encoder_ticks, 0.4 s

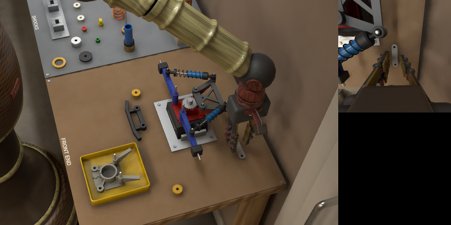R joints 5 63 16 43 0 58 -121, 833 -68 41, 0 0 -100, 90 44 0, 29. Torso joints 341. Camera 738 -822 1191, -7 57 -82, 99 15 2
2104,2768,2228,2539,2048,2703,668,29,341

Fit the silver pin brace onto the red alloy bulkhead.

2104,2787,2227,2528,2050,2695,666,29,341
